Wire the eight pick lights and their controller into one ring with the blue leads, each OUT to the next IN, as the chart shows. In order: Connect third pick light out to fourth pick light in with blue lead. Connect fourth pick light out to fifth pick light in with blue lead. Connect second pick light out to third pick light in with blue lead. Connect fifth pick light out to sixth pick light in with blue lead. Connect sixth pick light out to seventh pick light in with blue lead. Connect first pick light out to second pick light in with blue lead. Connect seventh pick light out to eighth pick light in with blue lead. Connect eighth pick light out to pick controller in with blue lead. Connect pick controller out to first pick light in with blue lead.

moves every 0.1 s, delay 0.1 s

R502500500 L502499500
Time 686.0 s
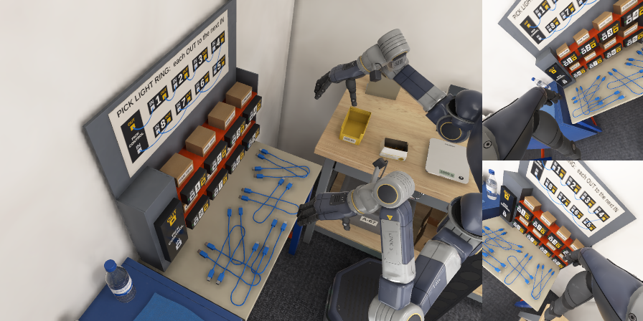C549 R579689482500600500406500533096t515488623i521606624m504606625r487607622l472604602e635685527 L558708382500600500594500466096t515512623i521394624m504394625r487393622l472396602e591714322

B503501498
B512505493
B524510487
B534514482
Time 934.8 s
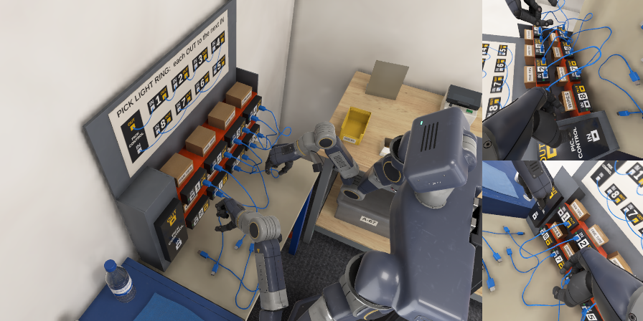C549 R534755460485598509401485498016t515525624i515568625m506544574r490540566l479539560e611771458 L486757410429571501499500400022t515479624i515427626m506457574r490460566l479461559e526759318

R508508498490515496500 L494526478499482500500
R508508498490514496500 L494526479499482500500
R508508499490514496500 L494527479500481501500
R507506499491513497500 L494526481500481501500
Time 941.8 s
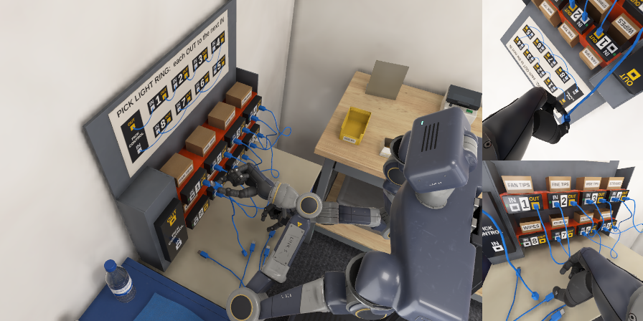C549 R526779421441578480461495592016t515525624i515568625m506544574r490540566l479539560e634779423 L490696401403494477523501403003t514466623i516441624m507455563r490457556l478458551e508739337

R488513479493513507500 L501485499499502502500t504488496r500500499
R486513480495510505500 L501482499t503487496m500500501
R482514481497505503500e458497525 L501473499
R479515482 L502466500499500500500
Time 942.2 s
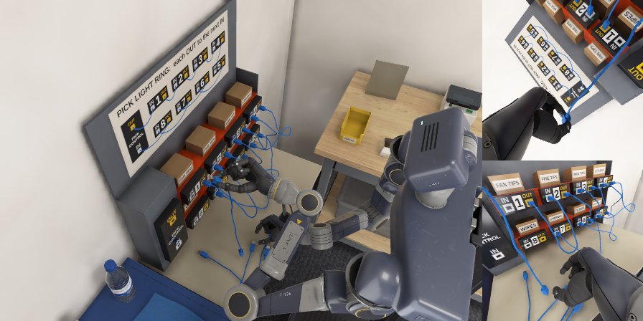C549 R519785412431571485478499598016t515525624i515568625m506544574r490540566l479539560e623780432 L489689401403492479521501402004t517467623i516441625m507454562r490457555l478458551e506735338

R480513486500500500500 L502467501e492473513
R483510489 L502474500t501488496e495478509
R491506494 L502485499e497489503
Lt500488496
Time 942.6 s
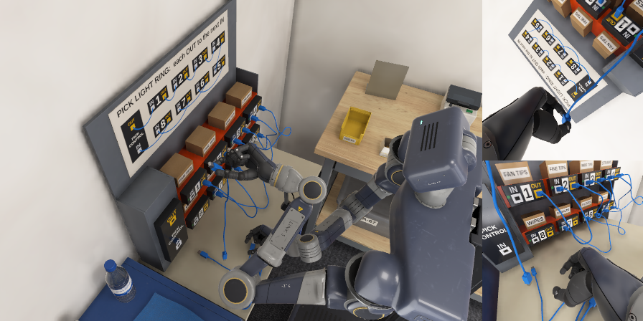C549 R511791406431570485479499598016t515525624i515568625m506544574r490540566l479539560e607777438 L489676401403492479521500402004t516467623i516441625m507454563r490457555l478458551e503724344

hold
hold
R501499500
hold
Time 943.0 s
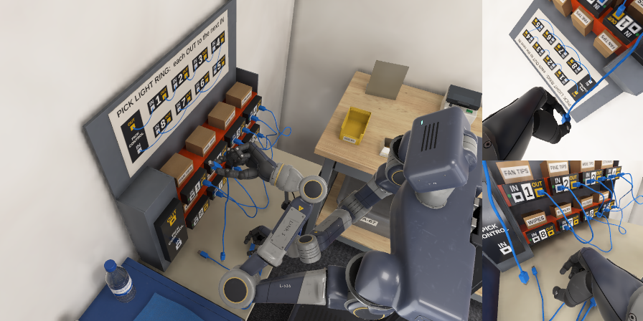C549 R511791406431571485479500598016t515525624i515568625m506544574r490540566l479539560e607777438 L489676401403491479521500402004t516466623i516441625m507454563r490457555l478458551e503723344

L502499500
hold
hold
hold
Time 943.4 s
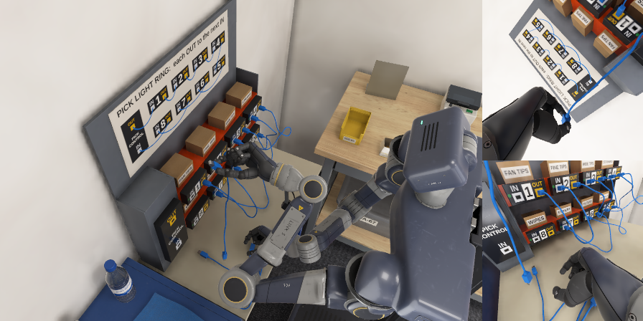C549 R510791406431571485478500598016t515525624i515568625m506544574r490540566l479539560e607777438 L489676401403491479521500402004t516466623i516441625m507454563r490457555l478458551e503723344

hold
hold
hold
hold
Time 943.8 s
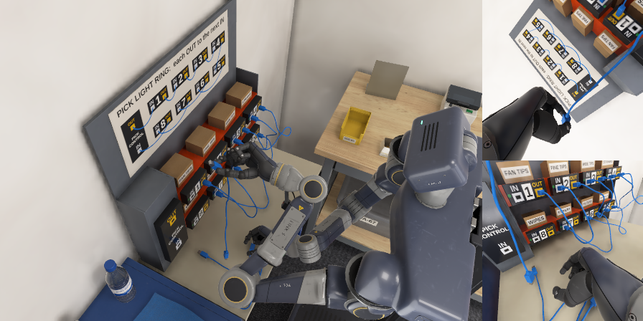C549 R510791406431571485478500598016t515525624i515568625m506544574r490540566l479539560e607777438 L489676401403491479521500402004t516466623i516441625m507454563r490457555l478458551e503723344

hold
hold
hold
hold
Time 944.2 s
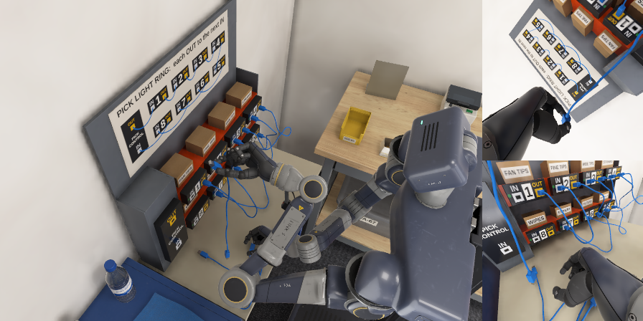C549 R511791406431571485478500598016t515525624i515568625m506544574r490540566l479539560e607777438 L489676401403491479521500402004t516466623i516441625m507454563r490457555l478458551e503723344

hold
hold
hold
hold
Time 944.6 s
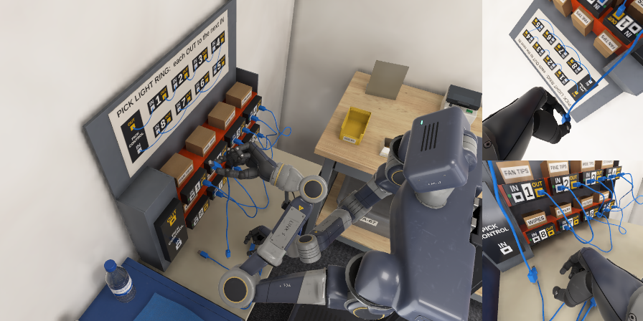C549 R510791406431571485478500598016t515525624i515568625m506544574r490540566l479539560e607777438 L489676401403491479521500402004t516466623i516441625m507454563r490457555l478458551e503723344

hold
hold
hold
hold
